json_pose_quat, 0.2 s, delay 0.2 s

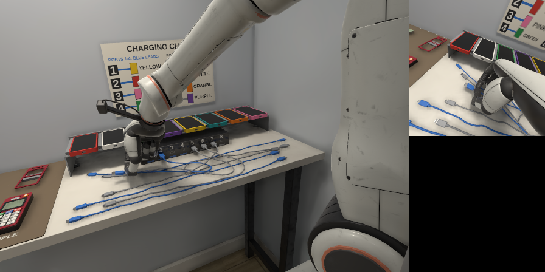R 554 264 20, -3 32 -95, 100 -2 -4, 0, tips 25 63 155, 26 81 155, 9 64 89, -14 60 79, -31 59 72. Base. Camera -71 268 343, 87 -34 -36, -39 -92 -7
{"arm": {"position": [0.554, 0.264, 0.020], "rotation": [0.127, -0.709, -0.687, -0.099], "gripper": 0.000, "thumb": [0.025, 0.063, 0.155], "index": [0.026, 0.081, 0.155], "middle": [0.009, 0.064, 0.089], "ring": [-0.014, 0.060, 0.079], "little": [-0.031, 0.059, 0.072]}, "base": [0.000, 0.000, 0.000]}

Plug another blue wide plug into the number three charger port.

{"arm": {"position": [0.540, 0.264, -0.006], "thumb": [0.026, 0.072, 0.150], "index": [0.027, 0.074, 0.152], "ring": [-0.015, 0.061, 0.079], "little": [-0.030, 0.059, 0.072]}}
